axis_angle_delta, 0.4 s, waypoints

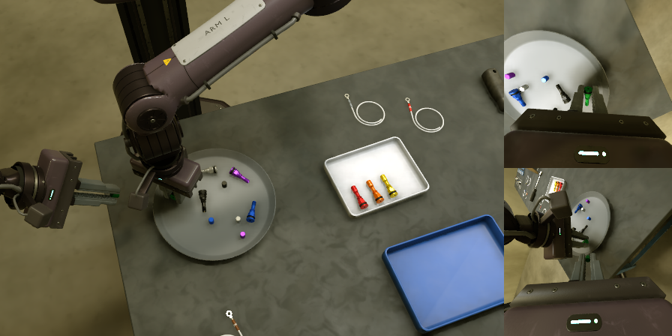R 439 -177 112, 0 73 -68, 58 -55 -60, 9. L 430 -75 28, 0 0 -100, -69 -72 0, 15. Base. Camera 837 -70 824, -45 17 -88, 32 95 1

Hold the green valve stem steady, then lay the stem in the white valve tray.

right position: 0.0 4.2 0.2; rotation: 0.00 -0.73 0.68 41.4; gripper: 0.0
left position: 0.1 1.2 3.0; rotation: -0.34 0.05 0.94 13.9; gripper: 0.0
base: 0.0 0.0 0.0
